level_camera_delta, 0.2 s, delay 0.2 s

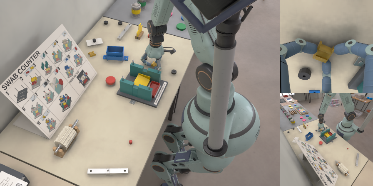R 94 1011 1028, 0 100 0, -62 0 -79, 32, tips 0 -26 132, 20 12 132, -19 12 132. Base. Camera 1013, 2 77 64, 100 -2 0

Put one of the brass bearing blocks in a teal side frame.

R486429480496488508485t500505498i494495497m505496497
